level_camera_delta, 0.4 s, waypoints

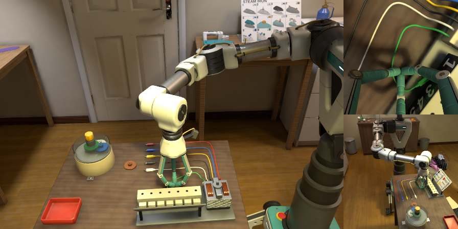R -19 707 644, 0 100 0, 5 0 -100, 1, tips 0 -7 199, 6 3 199, -5 3 199. Camera 719, -2 56 83, 100 4 0

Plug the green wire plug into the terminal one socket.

R451501505500500500502t500499501i501500500m498501501
